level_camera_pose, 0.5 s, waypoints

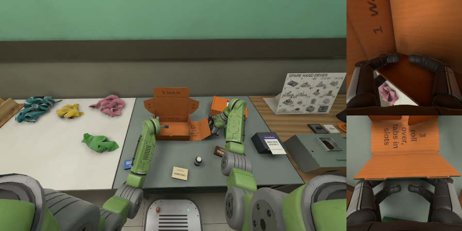R 243 684 447, -39 92 1, 2 0 100, 14, tips 19 -15 131, 18 15 130, -18 15 131, -18 -15 130. L -130 674 483, -9 78 62, -8 61 -79, 15, tips 18 15 131, 18 -16 131, -18 -15 131, -18 15 130. Base. Head 0 50. Camera 702, 0 76 65, 100 0 0
R561671362461592501502500600014t500500500i500500500m500500500r500500500 L468668371491578562492561421015t500500500i500500500m500500500r500500500 B500500500 E500500

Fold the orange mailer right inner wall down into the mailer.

R552662362448585496500504600016t501500500i500501500m500499500r500501500 L468671371490576564491564423014m500500499
